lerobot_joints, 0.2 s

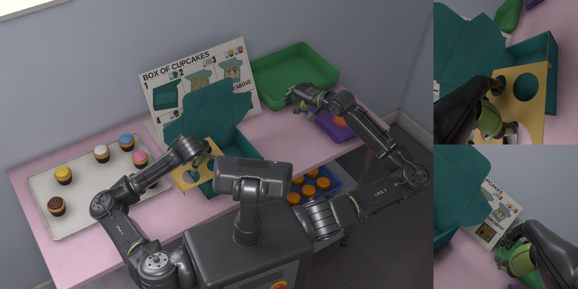R joints 30 84 -11 110 86 -48 6, 503 -386 207, 40 13 -91, 87 27 42, 22, tips 15 28 125, 24 65 125, 6 65 126, -10 40 66, -21 39 59. L joints 74 15 -59 113 49 -100 37, 446 -22 132, 11 14 -98, -77 63 0, 50, tips 15 -13 124, 23 -80 125, 6 -77 126, -10 -41 65, -21 -39 58. Torso joints 363. Base. Camera -599 313 1422, 63 -24 -74, -37 -93 -1
{"right_j1.pos": 30.1, "right_j2.pos": 84.4, "right_j3.pos": -10.8, "right_j4.pos": 109.7, "right_j5.pos": 86.1, "right_j6.pos": -48.1, "right_j7.pos": 6.2, "right_grip.pos": 23, "right_thumb_x.pos": 15.1, "right_thumb_y.pos": 28.2, "right_thumb_z.pos": 124.5, "right_index_x.pos": 23.7, "right_index_y.pos": 64.9, "right_index_z.pos": 125.4, "right_middle_x.pos": 6.0, "right_middle_y.pos": 65.1, "right_middle_z.pos": 125.6, "right_ring_x.pos": -10.0, "right_ring_y.pos": 39.7, "right_ring_z.pos": 66.0, "right_little_x.pos": -21.3, "right_little_y.pos": 39.2, "right_little_z.pos": 59.1, "left_j1.pos": 73.7, "left_j2.pos": 15.0, "left_j3.pos": -59.4, "left_j4.pos": 113.0, "left_j5.pos": 49.3, "left_j6.pos": -100.4, "left_j7.pos": 36.9, "left_grip.pos": 52, "left_thumb_x.pos": 15.4, "left_thumb_y.pos": -13.5, "left_thumb_z.pos": 124.5, "left_index_x.pos": 23.4, "left_index_y.pos": -80.0, "left_index_z.pos": 125.3, "left_middle_x.pos": 6.4, "left_middle_y.pos": -77.0, "left_middle_z.pos": 125.6, "left_ring_x.pos": -9.6, "left_ring_y.pos": -40.6, "left_ring_z.pos": 64.6, "left_little_x.pos": -20.8, "left_little_y.pos": -39.5, "left_little_z.pos": 58.2, "t1.pos": 362.9, "forward.pos": 0.0, "left.pos": 0.0, "turn_left.pos": 0.0}

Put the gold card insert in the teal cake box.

{"right_j1.pos": 30.3, "right_j2.pos": 84.3, "right_j3.pos": -10.7, "right_j4.pos": 109.7, "right_j5.pos": 86.0, "right_j6.pos": -48.3, "right_j7.pos": 6.3, "right_grip.pos": 23, "right_thumb_x.pos": 15.1, "right_thumb_y.pos": 28.2, "right_thumb_z.pos": 124.5, "right_index_x.pos": 23.7, "right_index_y.pos": 65.4, "right_index_z.pos": 124.6, "right_middle_x.pos": 6.0, "right_middle_y.pos": 65.1, "right_middle_z.pos": 125.6, "right_ring_x.pos": -10.0, "right_ring_y.pos": 39.8, "right_ring_z.pos": 65.9, "right_little_x.pos": -21.1, "right_little_y.pos": 39.2, "right_little_z.pos": 59.0, "left_j1.pos": 79.4, "left_j2.pos": 8.8, "left_j3.pos": -66.3, "left_j4.pos": 103.4, "left_j5.pos": 50.5, "left_j6.pos": -93.9, "left_j7.pos": 40.5, "left_grip.pos": 50, "left_thumb_x.pos": 15.4, "left_thumb_y.pos": -15.0, "left_thumb_z.pos": 124.4, "left_index_x.pos": 23.3, "left_index_y.pos": -78.2, "left_index_z.pos": 125.3, "left_middle_x.pos": 6.4, "left_middle_y.pos": -76.3, "left_middle_z.pos": 125.0, "left_ring_x.pos": -9.7, "left_ring_y.pos": -40.8, "left_ring_z.pos": 64.1, "left_little_x.pos": -20.5, "left_little_y.pos": -39.5, "left_little_z.pos": 58.2, "t1.pos": 362.4, "forward.pos": 0.0, "left.pos": 0.0, "turn_left.pos": 0.0}
